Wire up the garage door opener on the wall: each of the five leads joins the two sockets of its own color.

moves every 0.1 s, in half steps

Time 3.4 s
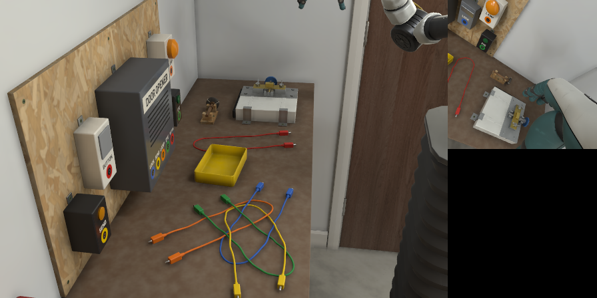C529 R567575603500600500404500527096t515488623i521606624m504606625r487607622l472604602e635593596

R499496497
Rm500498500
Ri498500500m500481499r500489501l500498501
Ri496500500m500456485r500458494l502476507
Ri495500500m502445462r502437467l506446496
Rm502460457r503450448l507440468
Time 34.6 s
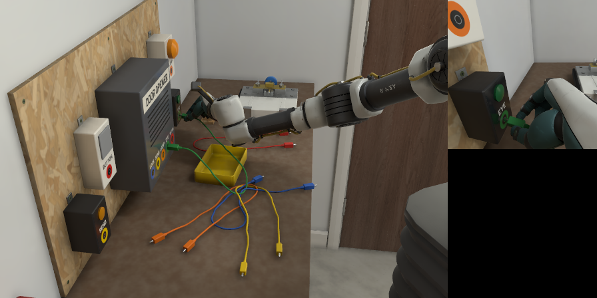C529 R468650577432566533521474594002t515534624i516558625m506545564r490542557l478541552e566610502

R509494497i501494498m500500501
R511496498t501507498
R511496498
R506498499
R501496498
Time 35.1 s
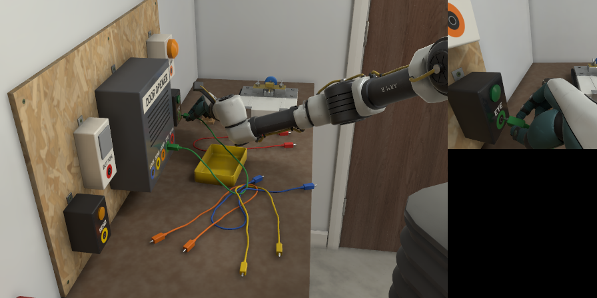C529 R469650577432566533521474594002t516534624i516558625m506545564r490542557l478541552e568609503

R495498497
R495496497
R495496497
hold
hold
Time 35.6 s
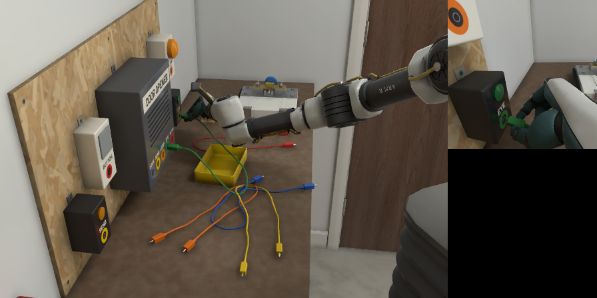C529 R468650577432566533521474594002t516534624i516558625m506545564r490542557l478541552e566610501

hold
R499494497t502511497i501490497
R497494498t502512496i501488496m500500499
R492492497498500492500t502513496i502488496r500501499l500500499
R491488496498498482500t502515495i502486495
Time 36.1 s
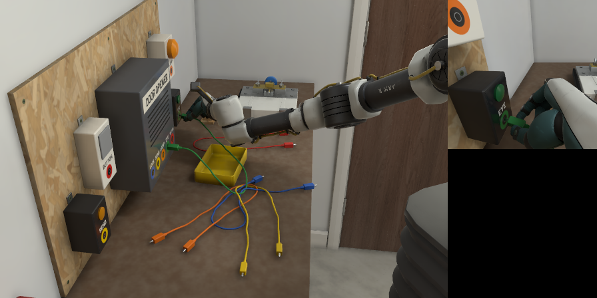C529 R467650578433567533521474594002t516535624i516558625m506545564r490543557l478541552e564610501

R489486495497498476500t503518494i503483494m500500499
R487488494496498478500t504520492i503481492
R483492493t505523491i504478490
R484496491499500494500t505525490i505476489
R482498490t505526489i505475488
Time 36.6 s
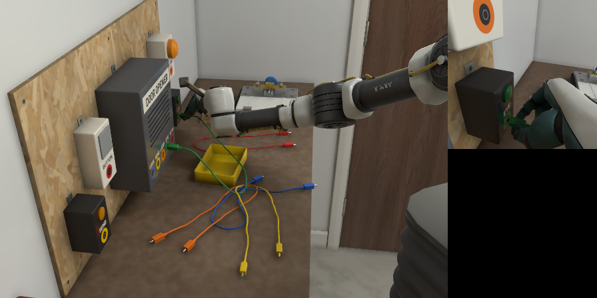C529 R466649578444577531517474595001t515536624i516558625m506545563r490543556l478541551e558609498

R480498491
R480498491
R481500489t504526489
hold
R484500489
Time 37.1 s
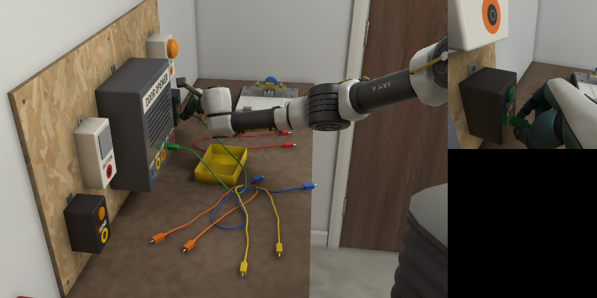C529 R465649577445577532517473595000t512537623i516559625m506545563r490543556l478541551e554608495

hold
hold
hold
hold
R490498486
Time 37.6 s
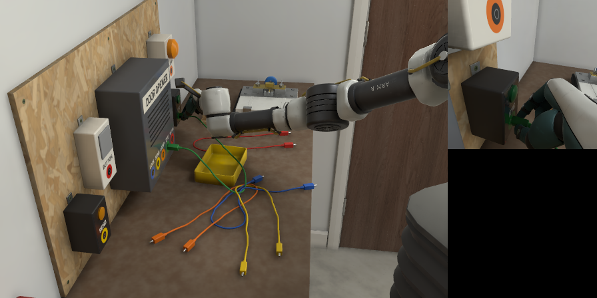C529 R464649577444577532517473595000t511538623i516560625m506545563r490543556l478541551e554608495

R489498485t507525489i506471487
R489496485i506470486
R487494486
R486492488
R488494489
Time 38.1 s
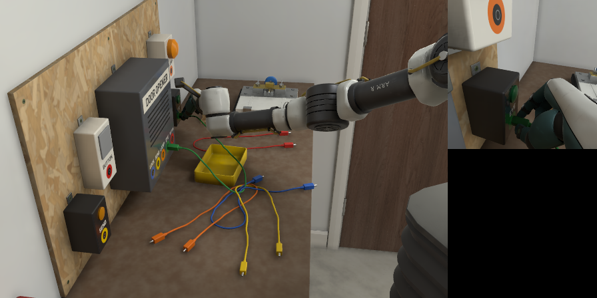C529 R464649577445577532517473595000t511539623i515561626m506545563r490543556l478541551e554608495

R488498489
R488504489
hold
R487502491
R487498491
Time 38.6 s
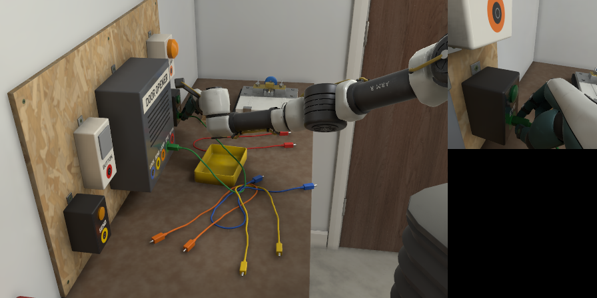C529 R464649578444577532517473595000t511539623i515561626m506545563r490543556l478541551e552608493

R487496491
R486496488
hold
hold
R486498485t508526488i506469485
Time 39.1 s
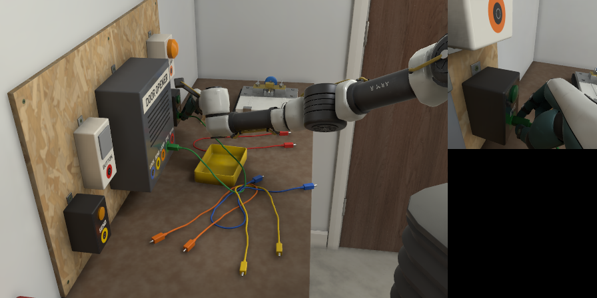C529 R464649578445577532517473595000t510539623i515561626m506545563r490543556l478541551e552608493

R485496483t508527487i506468484
R484494481
R484492484
R483490486
R485492487
